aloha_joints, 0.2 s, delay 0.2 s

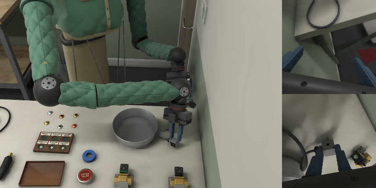R joints 68 17 -90 90 -137 94 -36, 805 64 47, 39 -29 -87, 88 39 26, 27. L joints -15 12 2 131 30 -71 126, 564 256 -1, 64 -36 -68, -73 -56 -39, 110. Torso joints 834. Camera 1372 -424 989, -63 36 -69, 49 87 0
[-0.261, 0.202, 0.041, 2.278, 0.515, -1.246, 2.194, 1.00, 1.194, 0.295, -1.566, 1.574, -2.394, 1.641, -0.622, 0.24, 0.834]

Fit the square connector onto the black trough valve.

[-0.261, 0.201, 0.041, 2.279, 0.514, -1.247, 2.194, 1.00, 1.232, 0.322, -1.515, 1.625, -2.336, 1.671, -0.617, 0.00, 0.834]
